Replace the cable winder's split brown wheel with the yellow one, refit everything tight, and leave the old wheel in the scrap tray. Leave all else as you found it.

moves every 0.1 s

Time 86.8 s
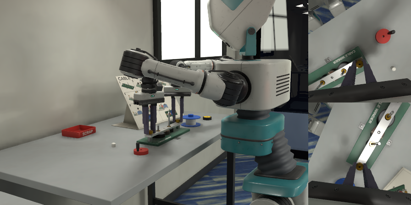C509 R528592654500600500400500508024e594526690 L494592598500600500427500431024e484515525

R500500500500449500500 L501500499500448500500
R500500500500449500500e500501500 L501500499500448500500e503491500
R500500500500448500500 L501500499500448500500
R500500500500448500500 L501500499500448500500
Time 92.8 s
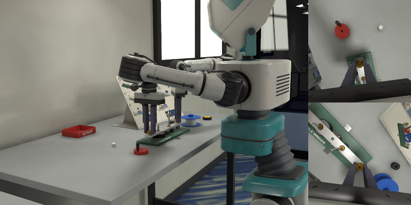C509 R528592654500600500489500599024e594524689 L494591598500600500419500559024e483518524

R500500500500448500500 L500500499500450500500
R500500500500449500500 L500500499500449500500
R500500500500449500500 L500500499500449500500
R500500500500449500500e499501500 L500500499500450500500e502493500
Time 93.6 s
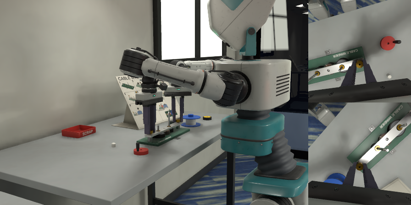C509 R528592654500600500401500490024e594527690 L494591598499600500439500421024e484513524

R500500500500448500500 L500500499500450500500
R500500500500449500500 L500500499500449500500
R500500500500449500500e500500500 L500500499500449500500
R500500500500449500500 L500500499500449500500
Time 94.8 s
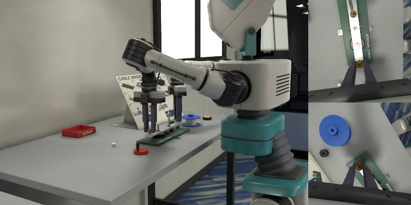C509 R528590654500600500526500403024e593529690 L494590598500600500587500450024e487507525

R500500500500500500500
R500499500 L500499500
R500492500500501500500 L500492499500501500500
R501483504500503500500 L498485498500504500500
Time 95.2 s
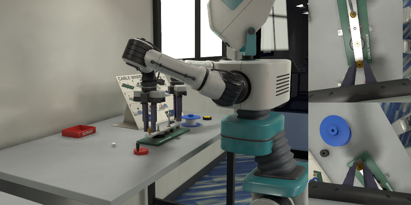C509 R528589654500600500526500403024e593529690 L494589598500600500586500450024e487506525

R506481516500509500500 L488485491500509500500
R511484528500515500500 L479489484500514500500
R513490538500518500500 L473496479500518500500
R515495542500518500500 L471502478500519500500e499508478
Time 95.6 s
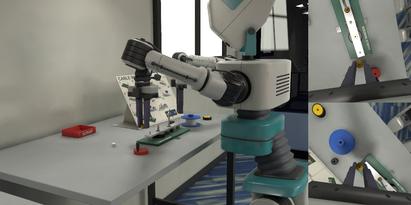C509 R532582665500600500506500400024e601526693 L486584592500600500575500433024e486508517

R515499543500519499500 L471507478499519500500e499509480
R515502543500519499500 L472510479500519501500e499511482
R515505543501518500500 L474516479500519500500
R516508543501519500500e521501505 L475519480500519500500
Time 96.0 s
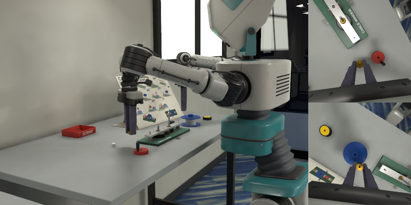C509 R538583684500600500478500403024e612528696 L473589582500600500552500415024e486513509

R515510542500519500500 L479524484500519501500
R514511541500519500500 L484528488500517501500
R514516540501519500500 L491525494499512500500
R514520538501518500500 L497519498500507500520
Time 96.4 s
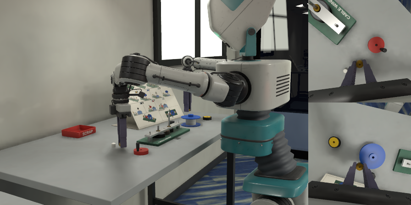C509 R545588703500600500450500413024e619530698 L466600577500600500530500405024e485519506

R512526532500518500500 L500510500
R509530525500517500500
R504526514501511500500
R501519505501506500520
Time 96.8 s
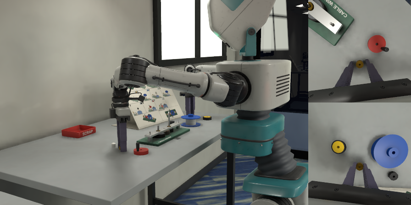C509 R549599713500600499432500427024e622535698 L466602577500600500528500404044e485520505

R500510501
hold
hold
hold
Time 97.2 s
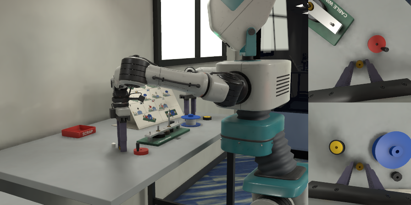C509 R549603714500600500430500429044e622536699 L466603577500600500528500404044e485520505

hold
R500498499
R500491500
R500481499500501500500 L500499500
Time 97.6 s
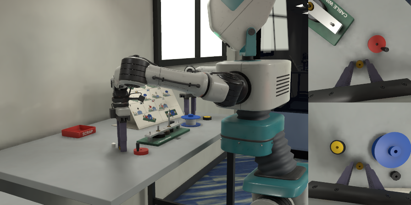C509 R549600714500600500430500429044e622535699 L466602577500600500528500404044e485520505

R496470490500507500500 L500494500
R491464480500514500508 L500488500
R487466470500517500500 L500486500
R484471462500518500500e485483496 L500487500500504500500
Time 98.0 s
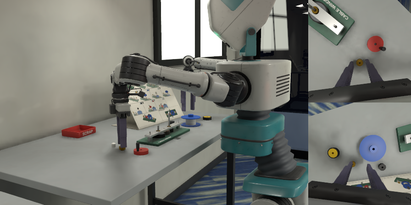C509 R545586704500600500416500445052e620530698 L466597577500600500527500404044e485519505

R482476458500518500500 L500492500500522500500e501495500
R481480456499518500500 L500498499500542500500
R480483455499519500500 L500500500500551500500
R480486454500519499500 L500501500500552500500
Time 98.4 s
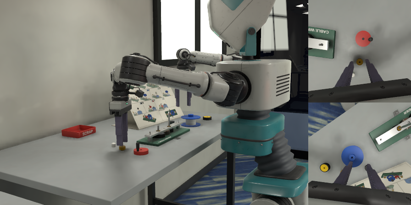C509 R536577684500600500404500471052e611523695 L466596577500600500466500406044e485519505

R480487453500518500500 L500500500500552500500
R480488453499519501500 L500500500500552500500e500501499
R480491453499519500500 L500500500500552500500
R479493453499518500500 L500500501500552500500
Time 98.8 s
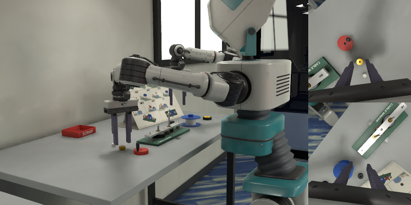C509 R527572663501600500400501499052e598519690 L466596577500600500409500459044e485520505

R479495453500518500500 L500501500500552500500
R479497453500519501500 L500500500500553500500e500501499
R479500452499519501500 L500500500500553500500
R480504453499519500500 L500500500500548500500
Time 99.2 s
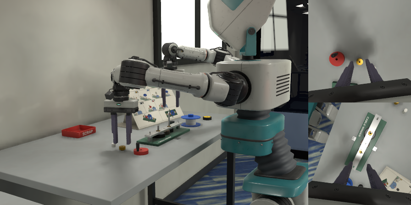C509 R519571645500600500403500524052e584515680 L466596577500600500404500528044e484522504

R480511455500518500500 L500500500500530500500
R482518458500517501500
R488527471499514501500
R493533486499511501500 L500500500
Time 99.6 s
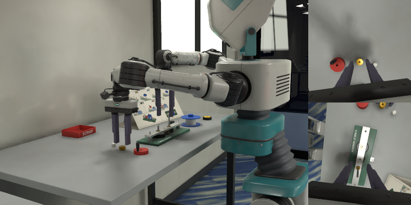C509 R511579627500600500412500547052e572517670 L466596577500600500415500552044e484522504

R497530495
R500521499
R501511500500500500500
hold
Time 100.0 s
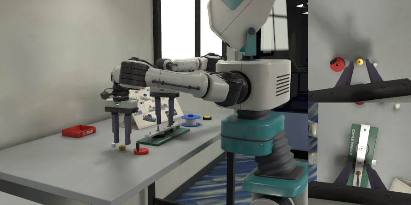C509 R511589626500600500414500552052e571522671 L466596577500600500414500552044e484522504

hold
hold
hold
R500506501
R500512501
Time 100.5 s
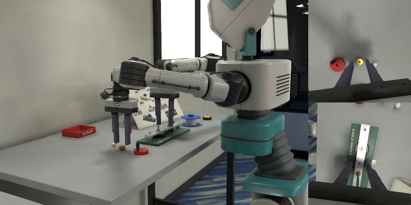C509 R511590626500600500414500552052e571522671 L466596577500600500414500552044e484522504

R500514500e500504501
R500512499e500501500
R500507499e500501500
R500502500
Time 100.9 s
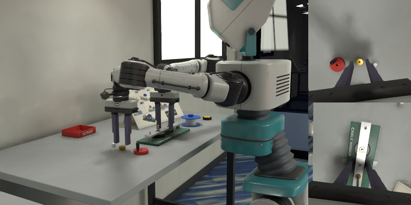C509 R511595626500600500414500552052e571524671 L466596577500600500414500552044e484522504

hold
R500499500500500500460
R500500500500500500460
R500500500500500500460
hold
R500500500500500500460
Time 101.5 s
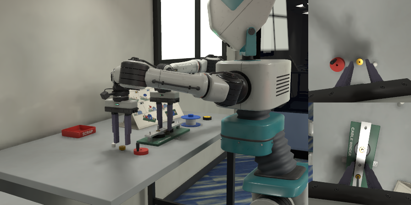C509 R511595626500600500414500552032e571524671 L466596577500600500414500552044e484522504

R500500500500500500469
hold
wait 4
R500491500
R500482500
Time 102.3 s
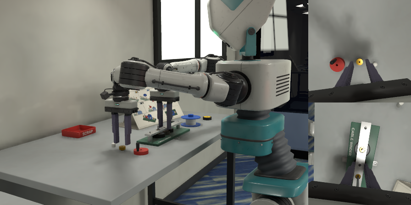C509 R511592626500600500414500552032e571523671 L466596577500600500414500552044e484522504

R500472500
R500466500 L501499501501500500524
R500463500 L506497506503500498500
R500464500 L512494513505500497500
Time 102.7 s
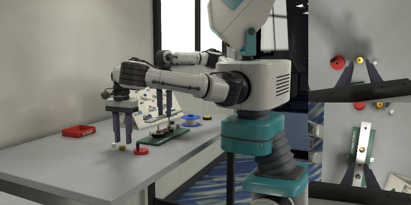C509 R511577626500600500414500552032e572517670 L468595579502600503414500552055e484522504

R505470502 L520490522508500495500
R511477505 L526486530511500493500e500497502
R524485512 L531483535513500492500
R537494518 L534482538514500492500
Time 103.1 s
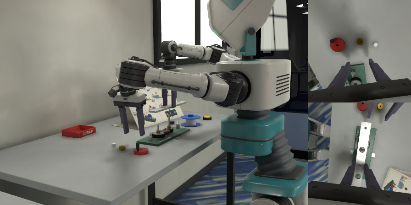C509 R516569629500600500414500552032e577512673 L478590590510598517414500552068e484522505

R544502521 L535483539515500491500
R545509521 L535485539515501491500
R544515521 L534487538515500491500e498504506
R543519521 L535490539514500491500e498503506
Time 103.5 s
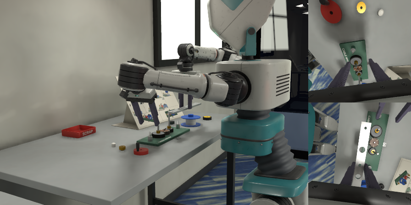C509 R538573639499600500414499552032e593514686 L496583610524588540414500552068e483524507

R542524520 L534495539515500491500
R539528518e538515519 L533502537515500491500
R534533516e536516516 L527513530513500492500
R530537514e531518512 L520521523512500493500
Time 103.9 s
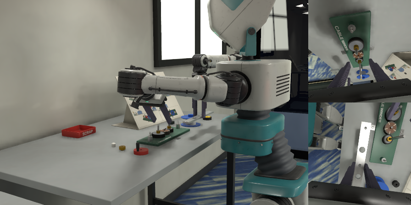C509 R555587647500600500414500552032e610521695 L509585624535575557415500552068e482529511

R521539510 L511521513509500495500
R513538506 L505517505506500497500
R506529502 L501509501504500498500
R502518501500500500520
